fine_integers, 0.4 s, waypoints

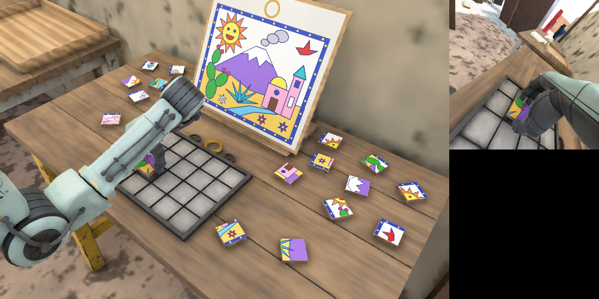R 502 77 43, 0 0 -100, 0 100 0, 47, tips 20 21 149, 31 87 150, 8 87 150, -14 51 67. Base. Camera 118 -471 674, 57 46 -68, 62 -78 0
50150,7717,4284,41,31404,1,4720,2041,2077,14889,3113,8736,15010,836,8678,14968,-1351,5135,6698,0,0,0

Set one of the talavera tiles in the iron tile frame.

50522,7701,2777,176,31415,-5,4988,1984,1992,14900,3103,8839,15010,840,8780,14971,-1348,5095,6721,1,0,0
